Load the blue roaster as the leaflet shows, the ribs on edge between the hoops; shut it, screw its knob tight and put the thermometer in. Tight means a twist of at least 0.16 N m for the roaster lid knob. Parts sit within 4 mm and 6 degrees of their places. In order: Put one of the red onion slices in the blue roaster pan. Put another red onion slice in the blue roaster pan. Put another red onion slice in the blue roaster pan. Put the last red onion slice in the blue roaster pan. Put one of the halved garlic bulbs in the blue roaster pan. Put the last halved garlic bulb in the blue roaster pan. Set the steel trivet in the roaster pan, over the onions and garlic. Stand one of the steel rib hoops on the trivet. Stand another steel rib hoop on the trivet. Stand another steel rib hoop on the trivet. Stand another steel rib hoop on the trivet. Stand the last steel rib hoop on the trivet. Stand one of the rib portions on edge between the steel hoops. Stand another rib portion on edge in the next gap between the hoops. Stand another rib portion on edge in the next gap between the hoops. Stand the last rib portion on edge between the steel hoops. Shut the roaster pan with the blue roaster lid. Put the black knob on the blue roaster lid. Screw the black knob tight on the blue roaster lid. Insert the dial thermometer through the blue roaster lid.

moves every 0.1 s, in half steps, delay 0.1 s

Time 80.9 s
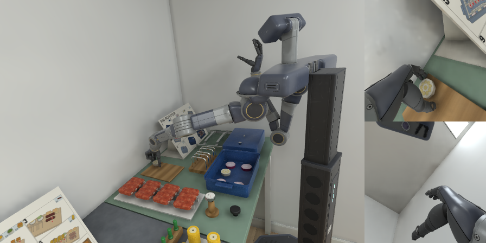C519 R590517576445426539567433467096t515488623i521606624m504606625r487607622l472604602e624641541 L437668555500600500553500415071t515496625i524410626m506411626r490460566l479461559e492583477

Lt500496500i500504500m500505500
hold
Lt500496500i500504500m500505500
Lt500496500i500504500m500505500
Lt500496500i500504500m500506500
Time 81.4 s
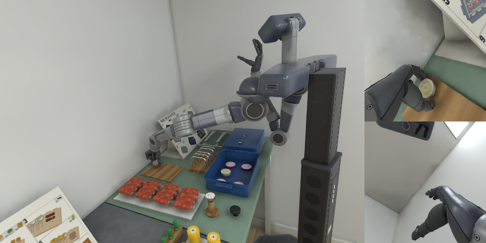C519 R589517576445426540567433467096t515488623i521606624m504606625r487607622l472604602e624641541 L437668555500600500553500415060t515492625i524415626m506417626r490460566l479461559e492583477

Lt500496500i500504500m500506500
Lt500496500i500505500m500506500
Lt500496500i500505500m501506500
Lt500496500i500505500m501506500
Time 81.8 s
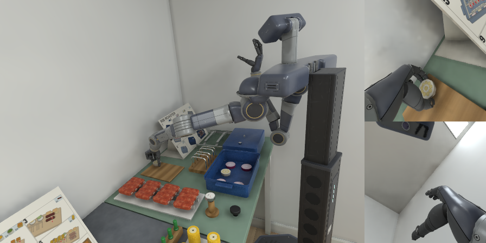C519 R589517576445426540567433467096t515488623i521606624m504606625r487607622l472604602e624641541 L437668555500600500553500415050t515487625i524421626m506424626r490460566l479461559e492583477

Lt500501500i500506500m500501499
Li500506500
Lt500499500i500501500m500503499
Lt500491499i499502499m500505499r500500499
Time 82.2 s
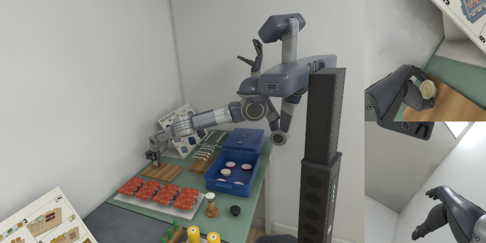C519 R590517576445426540567433467096t515488623i521606624m504606625r487607622l472604602e624641541 L437668555500600500553500415048t515489625i524426626m506426625r490460566l479461559e492583477

Lt501485499i499504499m500507499r500500497l500500498
Lt501483498i499506499m500508498l501500497
Lr500500497
L504488500t501484498i499508499m500509498r500500497l501499497
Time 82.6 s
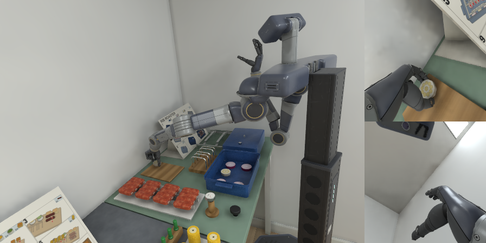C519 R590517576445426539567433467096t515488623i521606624m504606625r487607622l472604602e624641541 L437668555500600500553500415046t515486625i524426625m506426625r490460563l479461557e492583477

L504470500r500500497
L506454497r500500497l500500498
L511446495500502500500t500484498r500500497l500500498
L519446492500508500500
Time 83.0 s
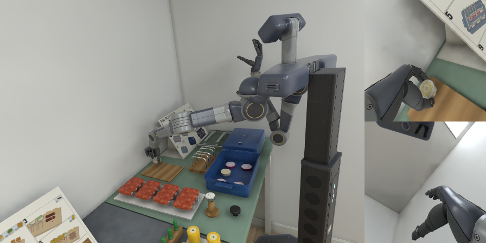C519 R589517576445426539567433467096t515488623i521606624m504606625r487607622l472604602e624641541 L437659555500600500553500415045t516487625i524426626m506427626r490460559l479460554e491577473

L529446487500512500500e495460467
L538444484500514500500r500499498l500499498e498452462
L544438480500518500500e501458456
L553440477500522498500e503466452
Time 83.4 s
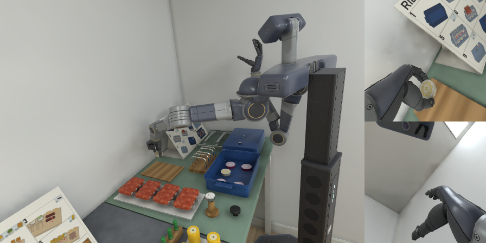C519 R589517576446426539567433467096t515488623i521606624m504606625r487607622l472604602e624641541 L445647552499600500543500410045t515487625i524426626m506427626r491459557l479459552e490567464

L563452472500526498500i500507499r499499499l500499499e505474450
L567466471500528500500e507484450
L570482469500530500500e509496451
L574492467500532498500m499509497r500498499e511504449
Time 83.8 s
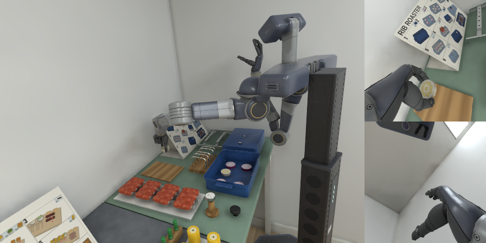C519 R590517576445426539567433467096t515488623i521606624m504606625r487607622l472604602e624641541 L459639545499600500523500403045t515487625i524426626m507427626r490459556l478458551e492562452

L582498464500534498500
L584498462500536500500
L587498461498536500500e515514455
L587498461500536498500e516510457
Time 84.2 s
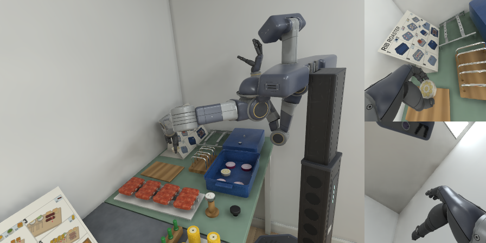C519 R589517576445426539567433467096t515488623i521606624m504606625r487607622l472604602e624641541 L477639537499600500496500400045t515487625i524426626m506427625r490457556l478458551e495564440

L587500461500538498500e516510461
L586500463500538498500e515514467
L586498463500536498500e515508471
L585498460498536500500e515506473
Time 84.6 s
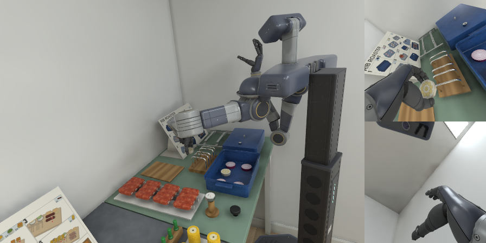C519 R589517576445426539567433467096t515488623i521606624m504606625r487607622l472604602e624641541 L496639528500600501468501405045t515487625i524426626m506427625r490457556l478458551e499566432

L585498460498536500500e515508473
L587500461500536500500e514506477
L587500461500536500500e514504477
L586498463500536498500e512506481
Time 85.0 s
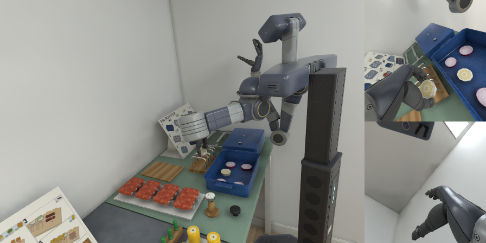C519 R590517576445426539567433467096t515488623i521606624m504606625r487607622l472604602e623641541 L514639519499600501443500418045t515487625i524426626m506427625r490457556l478458551e503566426

L584498462498536498500e507502489
L585498460498536500500e507500493
Re502498500 L587500461500536500500e505498494
L587500461500536500500e502500500
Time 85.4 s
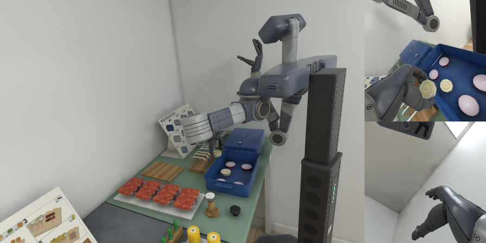C519 R589517576445426539567433467096t515488623i521606624m504606625r487607622l472604602e623641541 L533639510500600500422500437045t515487625i524426626m506427625r490457556l478458551e505566423

L584498462500536500500e497500506
L580500464500534498500e495502512
Re502498498 L574504467498532498500e488500517
L561516472498526500500e484508520
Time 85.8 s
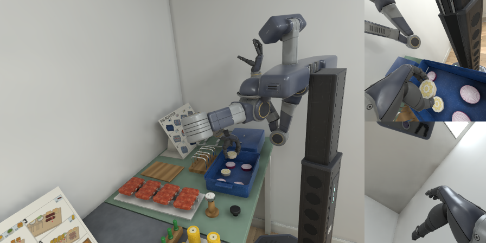C519 R590517576445426539567433467096t515488623i521606624m504606625r487607622l472604602e623641541 L550640502500600500408500460045t515487625i524426626m506427625r490457556l478458551e504566425

L546530479500518500500e486516521
L531540487500512500500e488526519
L519544492500508500500e490530515
L510550497e490528515
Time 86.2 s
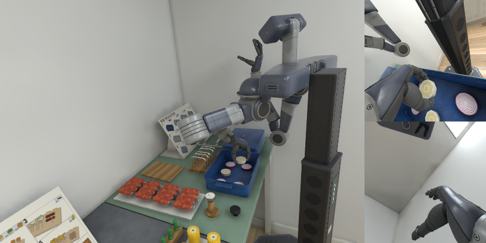C519 R589517576445426540567433467096t515488623i521606624m504606625r487607622l472604602e623641541 L557648499500600500405500470045t515487625i524426626m506427625r490457556l478458551e501571429

L504554498
L502552498
L502540500
L502524500
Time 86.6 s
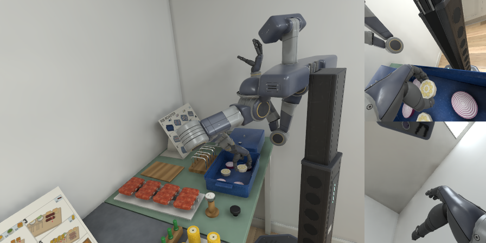C519 R589517576445426540566433467096t515488623i521606624m504606625r487607622l472604602e623641541 L558660499500600500405500470045t515487625i524426626m506427625r490457556l478458551e500578431

L502510498
hold
hold
L504514502
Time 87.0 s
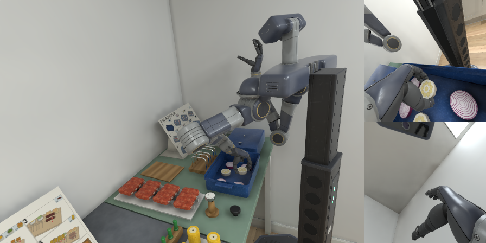C519 R590517576445426539567433467096t515488623i521606624m504606625r487607622l472604602e623641541 L558661498500600500405500470045t515487625i524426626m506427625r490457556l478458551e500579431

L506528505
L506532505
L504528504
L504516502
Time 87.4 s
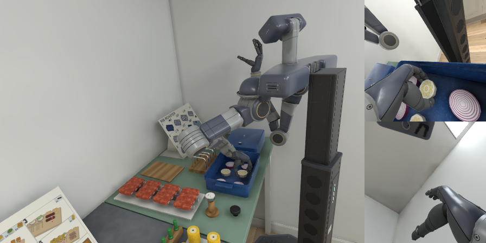C519 R589517576445426540566433467096t515488623i521606624m504606625r487607622l472604602e623641541 L558668500500600500405500470045t515487625i524426626m506427625r490457556l478458551e500584434

hold
hold
Lt501488499i499505499m500507498
Lt500496500i500502500m500502500
Lt500501500i500499500m500499500
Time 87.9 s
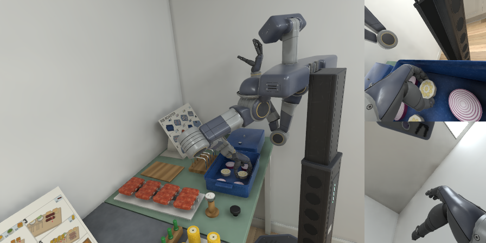C519 R590517576445426539567433467096t515488623i521606624m504606625r487607622l472604602e623641541 L558668500500600500405500470046t515487625i524426626m506427626r490457556l478458551e500585434

Lt500502500i500498500m500498500
Lt500503500i500496500m500497500
Lt500504500i500496500m500496500
Lt500510500i500487500m500486500r500502504l500501504
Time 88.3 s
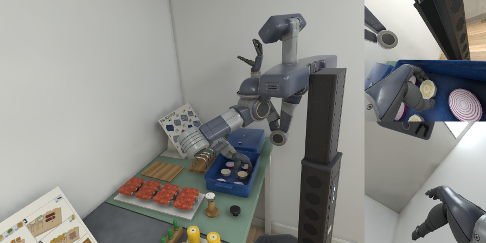C519 R590517576445426540567433467096t515488623i521606624m504606625r487607622l472604602e623641541 L558668500500600500405500470053t515491625i524422626m506423626r490457556l478458551e500584434

Lt500507500i500488500l500501503
Lt500503499r500502507l501502505
Lr500500504l500500503
Lt500499500r500500502l500500503
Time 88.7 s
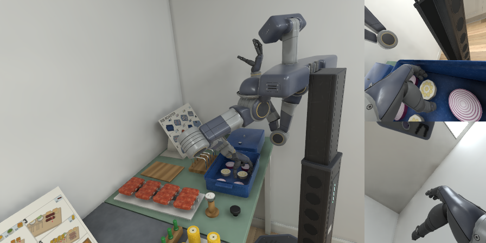C519 R590517576445426540567433467096t515488623i521606624m504606625r487607622l472604602e623641541 L558668500500600500405500470071t515497624i524410626m506411626r490459562l478460556e500584434

Lr500500502l500500503
Ll500500502
Lr500500502
L502496498r500500502l501500501
L502482498
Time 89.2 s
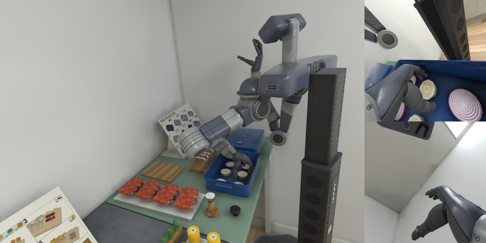C519 R590517576445426540567433467096t515488623i521606624m504606625r487607622l472604602e623641541 L558668500500600500405500470071t515496625i524410626m506411626r490459565l478460559e500584434

L502464500e496474500
L502454500l500501501
L504452500
L504452498
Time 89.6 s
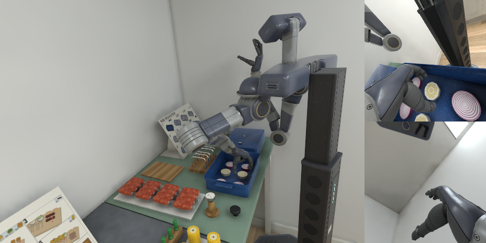C519 R590517576446426540567433467096t515488623i521606624m504606625r487607622l472604602e624641541 L558659500500600500405500470071t515496625i524410626m506411626r490459566l479461560e500578432

L502452498
L502456500
L502460500
L502462500
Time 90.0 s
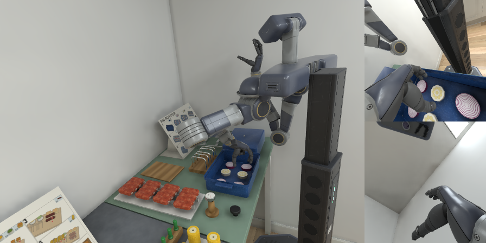C519 R590517576445426539567433467096t515488623i521606624m504606625r487607622l472604602e624641541 L558649500500600500405500470071t515496625i524410626m506411626r490459566l479461560e500573430

L502466500e501478494
L502480498e500482502
hold
hold
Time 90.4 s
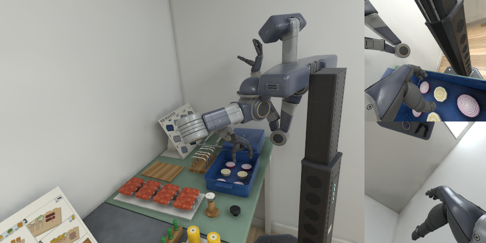C519 R590517576445426540567433467096t515488623i521606624m504606625r487607622l472604602e623641541 L558644500500600500405500470071t515496625i524410626m506411626r490459566l479461560e500569430

hold
hold
hold
L502500500
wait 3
Lt500505500i499493498m500497499r500501501
Lt499518497i499480493m500486496r499499515l501501504
Lt499529491i498471488m499475492r496476541l499493529
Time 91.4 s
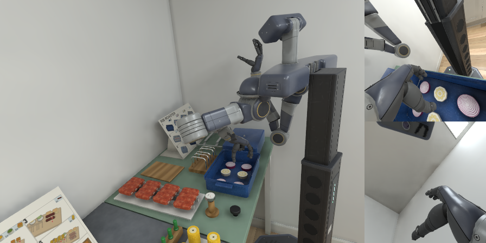C519 R590517576445426540567433467096t515488623i521606624m504606625r487607622l472604602e623641541 L558644500500600500405500470084t515503624i524402623m506406624r490461570l479462561e500569430

Lt498531485i497472487m498468487r494435544l494459544
Lt499522486i498479488m498478490r496414519l489422523
Lt500511491m499485491r500436496l492424492
Lt502504495m500492495r503471490l496459482
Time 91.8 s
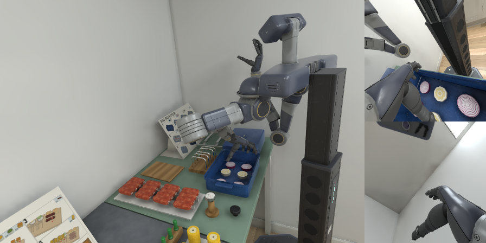C519 R590517576445426540567433467096t515488623i521606624m504606625r487607622l472604602e623641541 L558644500500600500405500470096t513535609i521371608m504374611r485378609l469390597e500569430

Lr502492495l500486487
L502500502500498500500t501496503i500506505m500505504r501503503l503502502
L501500512500492500500t500488509i500513510m500513510r500511509l503507507
L499500526500486500500t500489509i500510508r500511509
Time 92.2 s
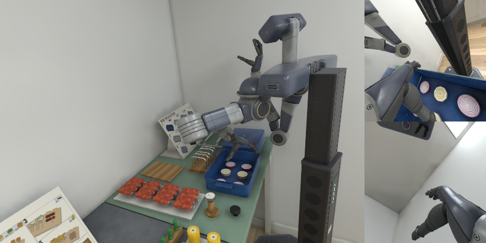C519 R590517576445426539567433467096t515488623i521606624m504606625r487607622l472604602e623641541 L558645501500600500405500468096t515531611i521376613m504376614r487375610l471381590e500570430

L496500542500478500500t500492506i500507505m500505504r500505504l500502502
L492502554502470500500t500499501i500502501m500500499r500502502l500501502
L494502562502466498500t500493503i500508504m500504501
L493502566502464498500t500502498i500501500m500501501e482508538
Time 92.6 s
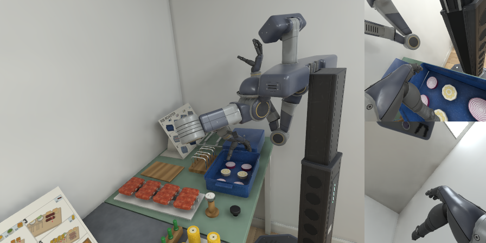C519 R589517576445426540567433467096t515488623i521606624m504606625r487607622l472604602e623641541 L556645512501600500414501448096t515523617i521384618m504382617r487381615l471385594e497572436

L493502568502462500500t500501500
L491502567502462500500t500493503i500504502m500502501
L493502568502462500500t500501500i500499500m499500500
L493502568502462500500t500502499m500499500
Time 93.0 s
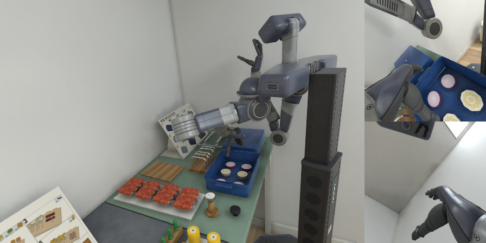C519 R590517576445426540567433467096t515488623i521606624m504606625r487607622l472604602e623641541 L554646528501600501433501426096t515519619i521387619m504384619r487382615l472385594e493574447

L491502567502462500500
L491502565502460498500
L493502566502460498500
L491502565502462500500
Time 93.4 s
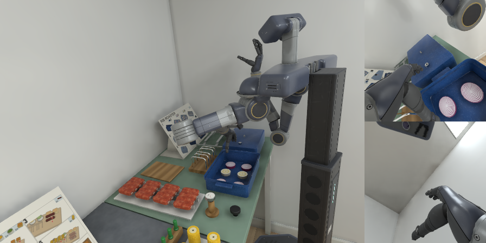C519 R590517576445426540567433467096t515488623i521606624m504606625r487607622l472604602e623641541 L552646543501600502458503409096t515523617i521384618m504382619r487382615l472385594e493585456

L491502567502462500500
L493502568502462500500
L493502566502462502500
L491502565502462502500e515536564
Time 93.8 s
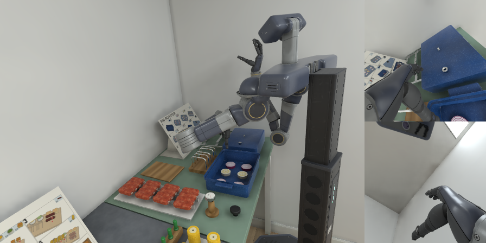C519 R590517576445426540567433467096t515488623i521606624m504606625r487607622l472604602e623641541 L549647558500600504486504401096t515523617i521384618m504382619r487382615l472385594e496598469

L491502565502462500500
L493502568502462500500
L493502568502462502500
L493502566502464502500
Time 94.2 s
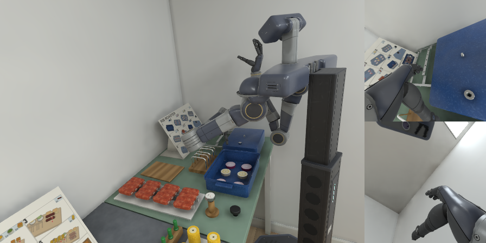C519 R590517576446426540567433467096t515488623i521606624m504606625r487607622l472604602e624641541 L547648574499600504516504401096t515523617i521384618m504382619r487382615l472385594e501604485

L493502566502464502500e529508571
L491502565502462502500e531500574
L491502565502462502500e535498572
L491502565502462502500e539496570
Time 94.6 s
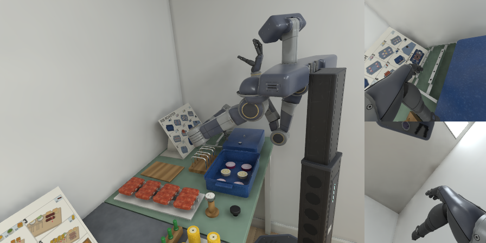C519 R590517576446426540567433467096t515488623i521606624m504606625r487607622l472604602e624641541 L545649589497600504543505410096t515523617i521384618m504382619r487382615l472385594e509605501

L491502565504462502500e541492569
L491502567504464502500
L491502567502464500500
L491500565502462500500
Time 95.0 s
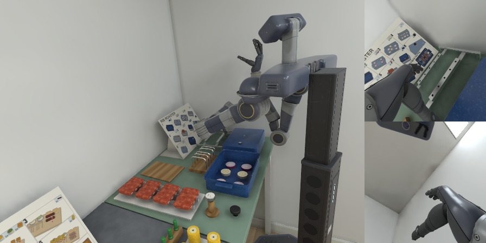C519 R590517576446426540567433467096t515488623i521606624m504606625r487607622l472604602e624641541 L542649604495600504567506426096t515523617i521384618m504382619r487382615l472385594e519603516

L491500563502464502500
L492500561502466502500
L494502554502470502500
L496504542504476502500
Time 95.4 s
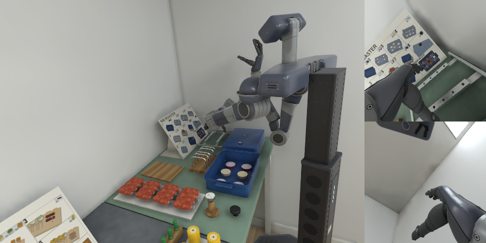C519 R590517576446426540567433467096t515488623i521606624m504606625r487607622l472604602e624641541 L540650618494600503584507447096t515523617i521384618m504382619r487382615l472385594e534597530

L496514524504486500500
L497522508502494500500
L498514500
L500504498
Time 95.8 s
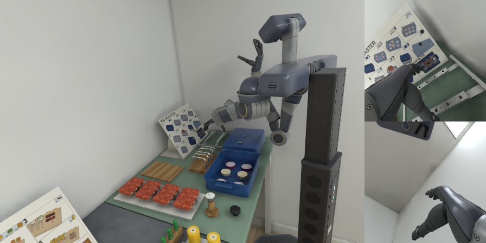C519 R590517576446426540567433467096t515488623i521606624m504606625r487607622l472604602e624641541 L540654622493600503588508453096t515523617i521384618m504382619r487382615l472385594e541597533

hold
L500498498
L500500498
L501514494
L499530490
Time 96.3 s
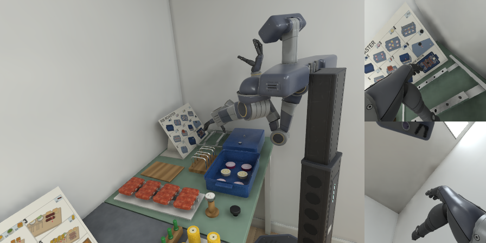C519 R590517576446426540567433467096t515488623i521606624m504606625r487607622l472604602e624641541 L540654622493600504588508453096t515523617i521384618m504382619r487382615l472385594e541597533

L499540490500498500500
L501540492e510508499
L501534494
L500526496
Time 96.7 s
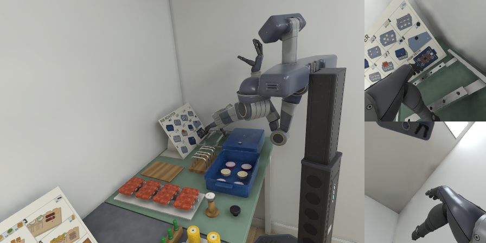C519 R590517576446426540567433467096t515488623i521606624m504606625r487607622l472604602e624641541 L540663621493600503588508454096t515523617i521384618m504382619r487382615l472385594e543600532

L500514496
L500504498
hold
hold
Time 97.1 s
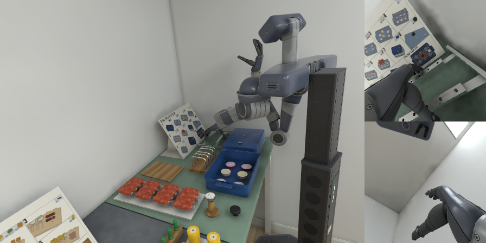C519 R590517576446426540567433467096t515488623i521606624m504606625r487607622l472604602e624641541 L540666621493600503588508454096t515523617i521384618m504382619r487382615l472385594e544601532

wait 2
L500496496
L501496494
hold
L498498496
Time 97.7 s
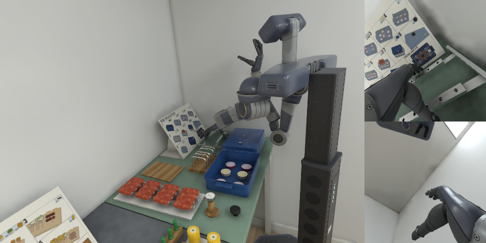C519 R590517576446426540567433467096t515488623i521606624m504606625r487607622l472604602e624641541 L540666620493600503588508454096t515523617i521384618m504382619r487382615l472385594e543601532

hold
L500498498
Lt501501501i500509505m500512505r500514506l494497497
Lt501491506i501517506m500516504r499517506
Lt499484506i502517505m499516503r498517505
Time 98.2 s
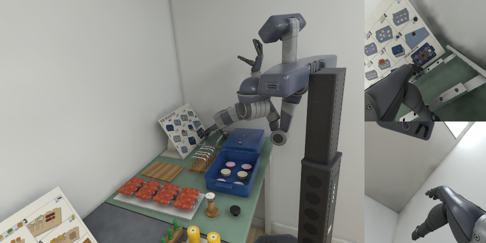C519 R590517576446426540567433467096t515488623i521606624m504606625r487607622l472604602e624641541 L540666620493600503588508454096t516524618i521389621m504389622r487389619l468384593e543601532

Lt498478506i500511504m499514503r499518503
Lt494465505i499510502m499513502r501510501
Lt490459505i499518503m499514502r501517502
Lt487461504m499516501r500518502
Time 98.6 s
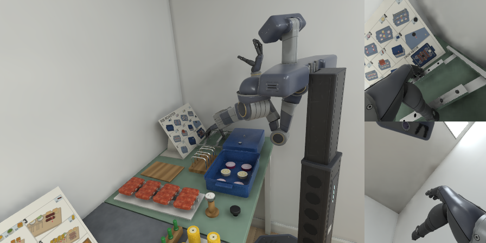C519 R590517576446426540567433467096t515488623i521606624m504606625r487607622l472604602e624641541 L540666620493600504588508454096t514515621i521397624m503398624r486398621l466382592e543601532

Lt486461503
Lt489460503
Lt494459504i501516502r501518501
Lt496459505
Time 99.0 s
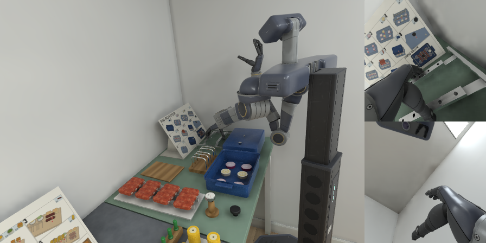C519 R590517576446426540567433467096t515488623i521606624m504606625r487607622l472604602e624641541 L540666620493600504589508454096t507516620i520398624m501398625r484398621l466382592e543601532

Lt498459505
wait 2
Le493486505
Le493476509
Le495478508
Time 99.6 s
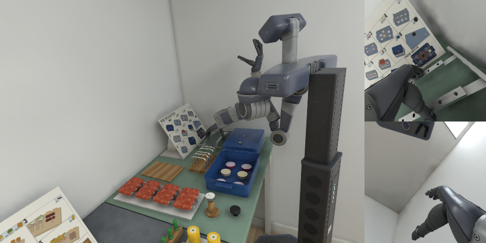C519 R590517576446426540567433467096t515488623i521606624m504606625r487607622l472604602e623641541 L540666620493600503588508454096t507517620i520399624m501398625r484398621l466382592e542598533

Le495478508
hold
hold
L500498496
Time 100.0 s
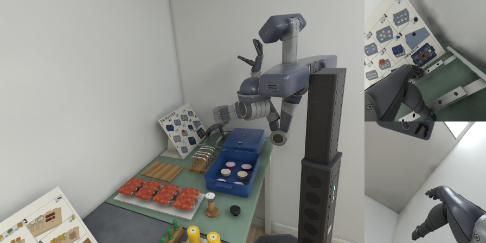C519 R590517576446426540567433467096t515488623i521606624m504606625r487607622l472604602e623641541 L540666620493600503588508454096t507517620i520399624m501398625r484398621l466382592e542595534

L500482496
L500464498
L498448500
L500442496
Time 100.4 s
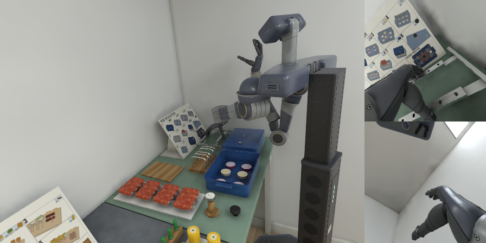C519 R590517577445426540567433467096t515488623i521606624m504606625r487607622l472604602e623641541 L540661620493600503588508454096t507517620i521399624m502398625r484398621l466382592e539593534

L500440496e484472502
L500444496e487470505
L501446494
L501450488
